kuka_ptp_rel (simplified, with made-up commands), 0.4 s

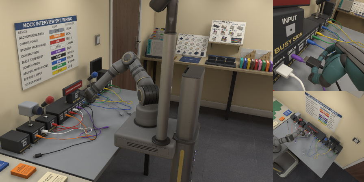R joints 50 56 46 107 62 -58 -11, 550 -172 62, 51 0 -86, 1 -100 0, 8, tips 16 24 91, 15 52 92, 6 38 52. Torso joints 578. Base. Camera -294 1217 806, 31 -88 -36, -94 -34 4

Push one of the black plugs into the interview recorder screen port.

PTP_REL {A1 0.06, A2 6.40, A3 -2.66, A4 -10.54, A5 -1.56, A6 4.40, A7 -5.29}
GRIP(0.0)
SET_thumb({thumb_x 0.7, thumb_y 7.9, thumb_z -4.0})
SET_index({index_x 2.2, index_y -6.6, index_z -5.5})
